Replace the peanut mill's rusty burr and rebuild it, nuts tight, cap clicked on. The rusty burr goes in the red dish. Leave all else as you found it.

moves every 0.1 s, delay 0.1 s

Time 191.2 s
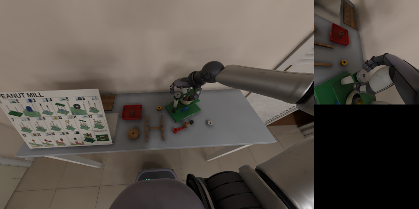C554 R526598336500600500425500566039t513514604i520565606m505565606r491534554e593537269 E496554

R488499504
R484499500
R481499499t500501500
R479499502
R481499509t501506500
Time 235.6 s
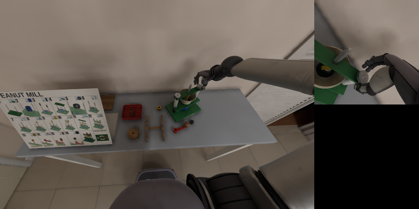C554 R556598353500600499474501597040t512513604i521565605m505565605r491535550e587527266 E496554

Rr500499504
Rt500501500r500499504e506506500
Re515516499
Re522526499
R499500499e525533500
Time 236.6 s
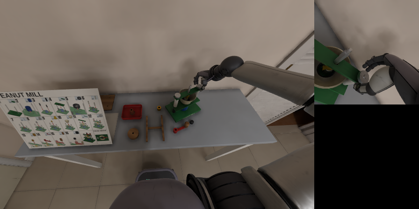C554 R556598353500600499474501597040t512513604i520566605m505565605r491534555e597542266 E496554

R500492500
R500482500
R494465499500501499500e498496500
R486451497500503499500
R472446494500506499500
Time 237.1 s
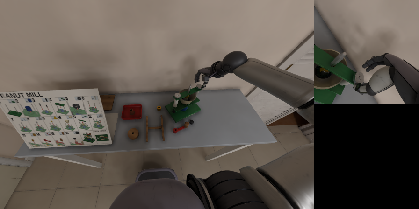C554 R556592353501600499475501597040t512513604i520566605m505565605r491534555e600549266 E496554

R457450491501509500500
R443466488501511500500
R434483485501513500500
R431502485500513500500e465466519
R432517485500513500500e461470522
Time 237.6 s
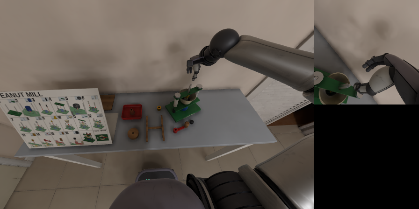C554 R538577349501600500488501599040t512513604i520566605m505565605r491534555e592536269 E496554

R436531486500512500500e458476526
R441542487501513500500e455481528
R448550489501513500500e451484528
R455557490501513501500e449490530
R463563492500512501500e450498532
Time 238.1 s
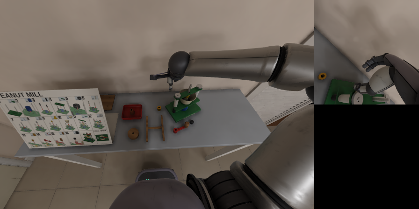C554 R515591344502600500505500600040t512513604i520566605m505565605r491534555e576527279 E496554

R469567493500512501500e452508535
R477569494500512500500e455517536
R483570495501512500500e459524535
R489563497501510500500e467526530
R494552497e476525524
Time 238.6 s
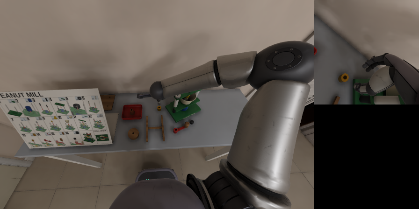C554 R504618342502600500521500598040t512513604i520566605m505565605r491534555e557529292 E496554

R497535498
hold
hold
hold
hold
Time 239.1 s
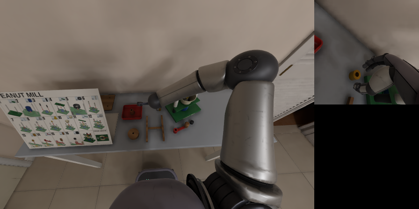C554 R503629341501600500525500597040t512513604i520566605m505565605r491534555e551536298 E496554

R499498504500502501500t500502500i500498500m500498500
R500499507500504501500t500506500i500497500
R500507508500504501500t500502500i500498500m500499500
R500516505t501510499i500495499m500496499r500500499
R500523502t500498500i500501500m500500501r501500500
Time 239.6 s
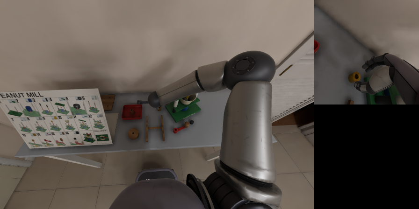C554 R503630343500600500528500596034t513517604i520563605m505564605r491534555e551537299 E496554

R499525500i500501500m500501500
R500518499r500500501
R499511499m500501500
hold
hold
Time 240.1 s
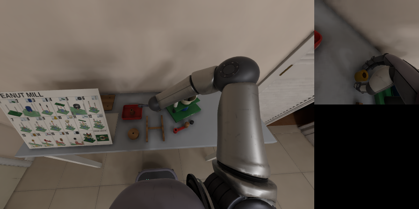C554 R504638343500600500529500596036t512515604i520563605m505564605r492534556e548541302 E496554

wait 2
R500499499t500505500i500496500m500495500
hold
Ri500496500m500495500
Rt500504500i500496500m500495500
Rt500503500i500496500m500495500
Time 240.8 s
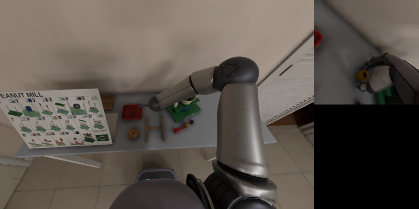C554 R504638343500600500529500596029t513519604i520560605m505560605r492534556e548542302 E496554

Rt500503500i500496500m500495500
Rt500503500i500496500m500495500
Rt500499500i500496500m500501500
Ri500496500m500501499
Rt500502500i500500499m500498499
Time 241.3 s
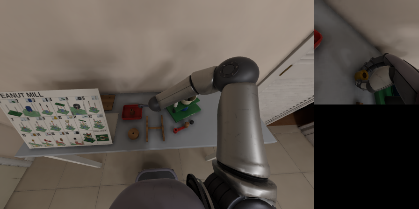C554 R504638343500600500529500596021t513521605i520554605m505555606r492534556e548542302 E496554

Rt501508499i500499500m500495499r500500499
Rt501509498m500495499r500500497
R499496499t501507499i500498500
R499490500
R499478500500499500500t500508498i499497498m500495498r500500498
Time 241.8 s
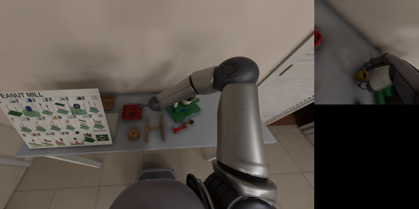C554 R504638343500600500529500596020t513522604i520554606m505554605r492534553e548541302 E496554

R502464499500496500500i499497499r500500498e516480486
R506450499500491500500t500509498i499496499m500494498r500500498e527473478
R513439499500484500500t500510498m499493498r500500498
R518433499500479500500t500511498i499495499r500500498
R524430499500475500500t500512497m499492498r500500498
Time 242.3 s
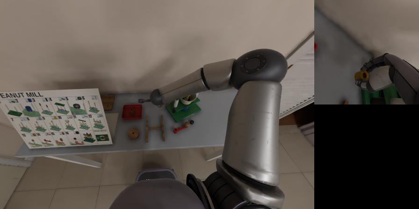C554 R505624343500600500522500598019t513522604i520553605m506554605r492534551e555534296 E496554

R528431498500474500500r500501498e558484454
R531432498500474500500m500493497e559495454
R535435499500474500500r500501499e559506456
R539437499500474500500e556515459
R545442499500473500500e553524463
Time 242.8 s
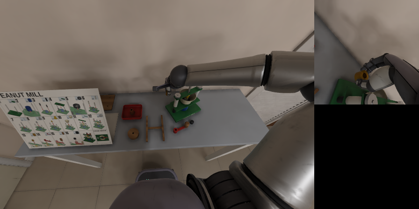C554 R516597343500600500488500599018t513522605i519553605m505553606r492535548e577527279 E496554

R551448499500473500500r500501499e548531468
R553463499500476499500e541534473
R550482499501482499500
R539497499501489499500
R523505499500494499500
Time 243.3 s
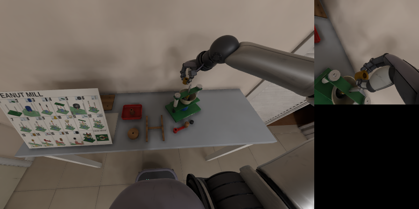C554 R535579344500600500457500590018t513522605i519553605m505553606r492536547e595538267 E496554

R511506500
hold
R500502500
hold
hold
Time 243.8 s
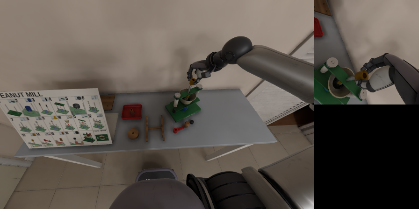C554 R542581344500600500453500588018t513522605i519553605m505553606r492536547e598542264 E496554

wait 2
R497500500502500500500
R497501501503500499500
R497503501
R498505501
R498507500501500500500
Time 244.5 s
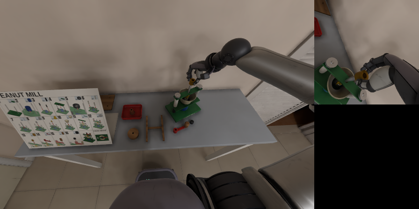C554 R541582344501600502453499588018t513522605i519553605m505553606r492536547e598542264 E496554

R498507500
R499507499
R499507499
R499507499
R499507500
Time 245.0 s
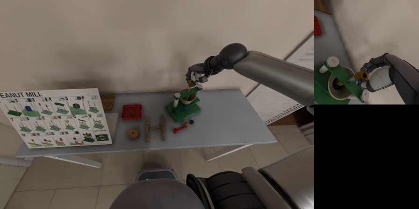C554 R541585344501600503453498588018t513522605i519553605m505553606r492536547e599543264 E496554

R499507500t499512497i500496499m500492497
R499506500
hold
R499501499
hold
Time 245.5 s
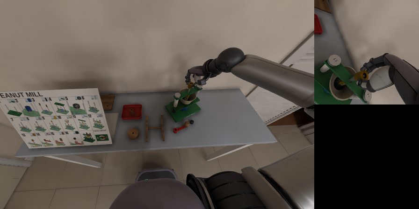C554 R541587344501600503453498588018t512522605i520553605m505554606r492536547e599544265 E496554

hold
R499501499
R499513500
R499526500
R499529500
R499523500
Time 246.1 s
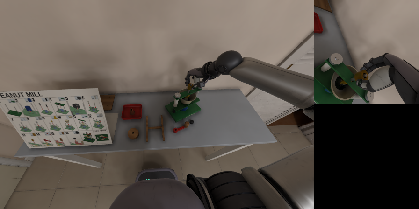C554 R541591344501600503453498588018t512522605i520553605m505554606r492536547e599545265 E496554

R499512499
R499505499
hold
hold
hold
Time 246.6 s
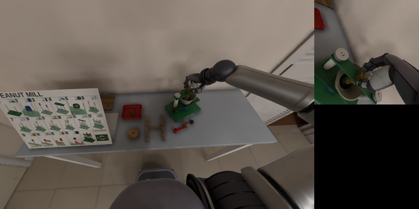C554 R541597344501600503453498588018t512522605i520553605m505554606r492536547e600546265 E496554

Rt501512497m500491496
hold
R499500500
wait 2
R499500500t501506498i500498499m500496498
Rt499500500i500500501m500499500
Rt500499500i500502500m500501500
Rt500498500i500503500m500503500
Rt500497500i500504500m500504500
Rt500493500i500509500m500509500r500499502
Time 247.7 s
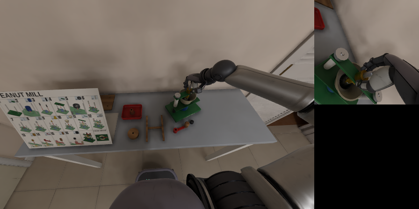C554 R541597344501600503453498588023t512520605i520555605m506556606r492536547e600546266 E496554

Rr500498505
Rt501497500r500498506
Rr500499505
Rr500500504
R499494500
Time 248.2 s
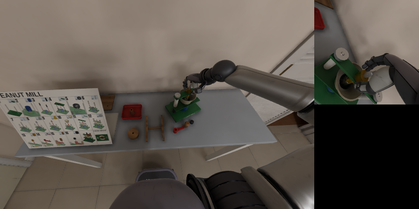C554 R541597344501600503453498588036t513515605i520563605m506564606r492534553e600546266 E496554

R499483500
R499471500
R499460500e498492497
R494463488500495500500
R486476469500488500500
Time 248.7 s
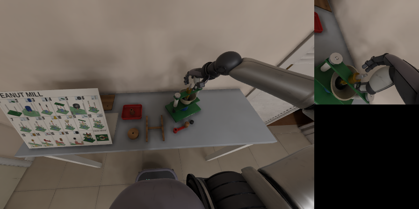C554 R541590344501600503453498588036t513515605i520563605m506564606r492534555e599544265 E496554

R479497451499478500500e516526485
R476517442499470500500e519538485
R476534442499464500500
R478546446499460500500
R479554451499459500500
